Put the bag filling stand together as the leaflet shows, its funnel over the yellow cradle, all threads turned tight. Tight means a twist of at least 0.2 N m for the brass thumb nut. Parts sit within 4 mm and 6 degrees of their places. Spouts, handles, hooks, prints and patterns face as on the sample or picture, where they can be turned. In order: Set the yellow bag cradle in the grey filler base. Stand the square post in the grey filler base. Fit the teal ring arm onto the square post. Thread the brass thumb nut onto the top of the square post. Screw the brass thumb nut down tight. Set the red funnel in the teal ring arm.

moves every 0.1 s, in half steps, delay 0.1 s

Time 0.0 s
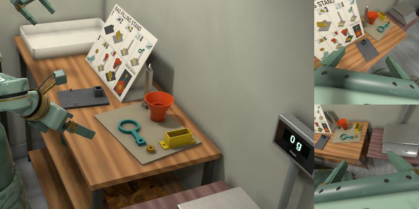C532 R463665486552567553572499431110e371608483 L408677678572563472461504408110e303637662

hold
R500498500493490493500 L499500506
R500498500480476480500 L493500517
R500500500465456465500 L489498529
R498500502451438452500 L486498541
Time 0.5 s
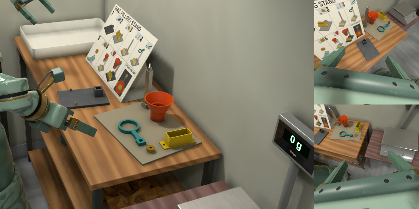C532 R463665486552567553579485441110e371609484 L407677680572563472461504408110e303637663

R500498500443428443500 L484500548
R500498500440426439500 L482500550
R500500500440424439500 L482500550
R500500500440424439500 L482500550e495494531
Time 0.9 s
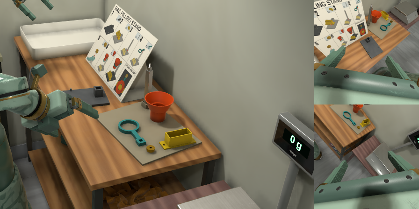C532 R463665486552567553579439499110e371615488 L404677690572563472461504408110e301635670

R500500500440424439500 L484498550e497494528
R500500500440424439500 L482498550e497492530
R500500500440426441500 L482500550e495490531
R500498500440426439500 L482500550e497492530
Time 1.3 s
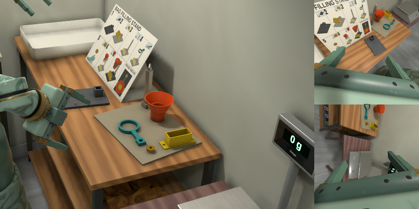C532 R463665486552566554530427561110e373620493 L400677700572563472461503408110e299634677

R500500500440424439500 L484498550
R502498500438424439500 L482500550
R500500500438424439500 L482500550
R500500500440426441500 L484500548
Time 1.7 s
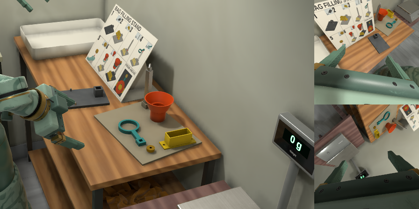C532 R463665486552567553462462585110e375624497 L396677711572563472461503408110e299632683

R500500500440426441500e516518523 L484498550
R500498500440424439500 L482498550
R500498500440424439500 L482500550e506494524
R500500500438424439500 L482500550
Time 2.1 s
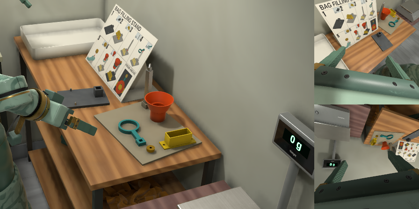C532 R463665486552567554416527547110e379628502 L392677722572563472461503408110e299629691

R500500500438426439500 L482500548
R500500500440424439500 L482500550
R500500500449434448500 L486500543
R500498500460448459500 L489498533
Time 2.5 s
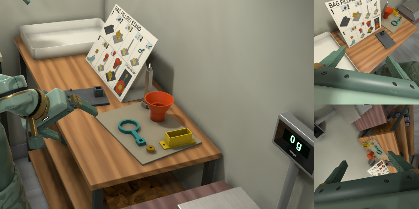C532 R463665486552567554426566490110e380629504 L389677731572563472461503408110e300628695

R500500500474470474500 L494500521
R500500500489486487500 L497500508
Re507502505
hold
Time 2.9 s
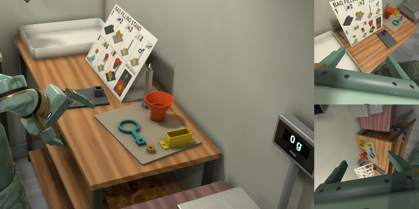C532 R463665486552566554441574466110e381630506 L388677735572563472461503408110e301627698

R500500500500502502500
hold
hold
hold
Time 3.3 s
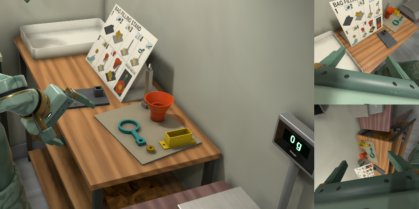C532 R463665486552567553441573466110e382630506 L388677735572563472461504408110e301627698

R500498500
Re500506498 Le500508498
hold
Re496512496 Le496510502
Re495512494 Le492510505
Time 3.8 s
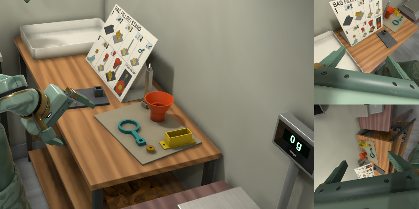C532 R463665486552567553441573467110e382631506 L388677735572563472461504408110e301628697

Re495516492 Le492512505
Re495516492 Le492512505
R500498500e495518492 L500498500e491514507
Re495520490 Le491516507
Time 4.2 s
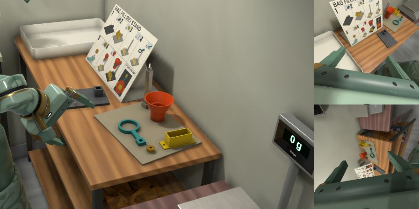C532 R463665486552567553440573466110e381635504 L388677735572563472461504408110e299631699

Re495522488 Le491518507
Re495522486 L500498498500502500500e489518509
Re495524486 Le489520509
Re495524484 Le489522509
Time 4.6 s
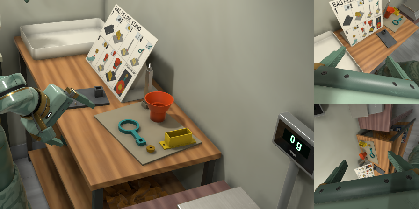C532 R463665486552567553440573467110e380639502 L388676735572563472461504408110e297634700

Re495526484 Le489522509
Re494526482 Le489522511
R498498502e494526482 Le489522511
Re494526482 Le489524511
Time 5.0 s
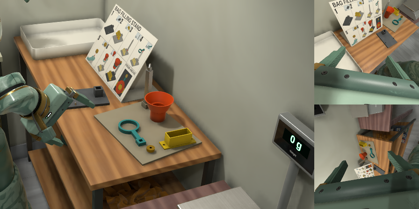C532 R463665486552567553440573466110e378645498 L388677735572563472461504408110e294639702

Re496526480 L500498500e489524511
Re498526480 Le489524513
R500498500e498524480 Le489524513
Re498522480 Le491522513
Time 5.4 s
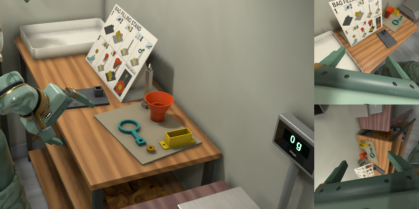C532 R463665486552567553440573466110e378649496 L388676735572563472461504408110e293643704

Re498522480 L500500498e491522511
Re498522482 Le493522511
Re500520482 Le493522511
Re500520482 Le495522512
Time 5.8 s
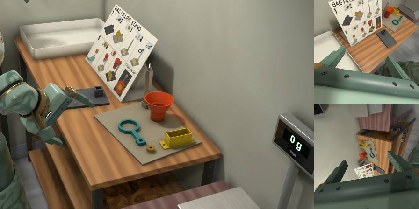C532 R463665486552567553440573466110e377654492 L388676735572563472461504408110e291648707

Re500520482 Le495524512
Re501522484 Le497524512
R500500502e503520484 L500500498e497524510
Re503520484 Le497522510
